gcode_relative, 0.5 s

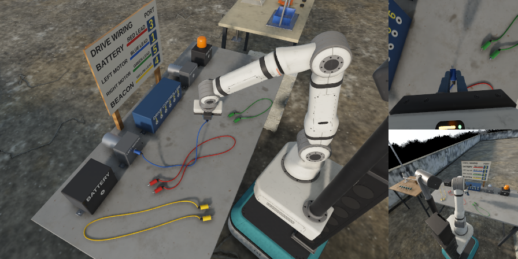R 467 161 77, 23 -27 -94, -78 -63 -1, 14. Base. Camera 13 724 852, 44 -47 -77, -74 -68 -1

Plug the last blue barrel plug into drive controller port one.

G91 G1 X28.1 Y45.2 Z12.2 A2.5 B-0.8 C20.2 S0.0
